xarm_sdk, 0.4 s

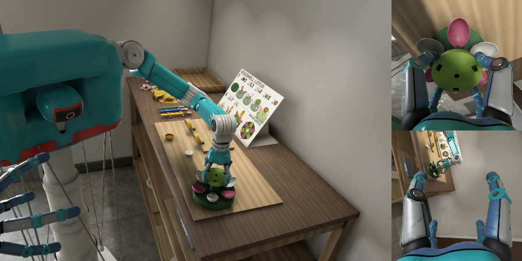R 490 -176 429, -7 97 -24, 92 15 37, 126, tips 0 -73 123, 72 0 123, 0 72 123, -72 0 123. L 390 401 110, 1 0 -100, 15 99 0, 83, tips 0 50 123, 49 0 123, 0 -47 123, -48 0 123. Base. Camera 863 -262 769, -58 64 -51, 71 70 8
right.set_servo_cartesian([490.3, -176.5, 428.9, 123.5, -63.8, 153.1])
right.set_gripper_position(850)
right.move_thumb(0.0, -72.6, 123.2)
right.move_index(72.4, 0.0, 123.3)
right.move_middle(0.0, 72.4, 123.3)
right.move_ring(-72.4, 0.0, 123.3)
left.set_servo_cartesian([390.0, 400.6, 110.5, -179.8, 0.4, 171.3])
left.set_gripper_position(563)
left.move_thumb(0.0, 49.6, 123.2)
left.move_index(49.1, 0.0, 123.2)
left.move_middle(0.0, -47.2, 123.4)
left.move_ring(-47.7, 0.0, 123.4)
base.move(0.0, 0.0, 0.0)

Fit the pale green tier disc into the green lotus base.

right.set_servo_cartesian([490.4, -176.2, 428.8, 123.5, -63.8, 153.1])
left.set_servo_cartesian([390.4, 400.8, 99.9, -179.8, 0.5, 171.3])
left.set_gripper_position(462)
left.move_thumb(0.0, 31.7, 121.1)
left.move_index(21.1, 0.0, 118.3)
left.move_middle(2.0, -20.2, 118.4)
left.move_ring(-20.5, 0.0, 118.3)
base.move(0.2, 0.1, 0.0)
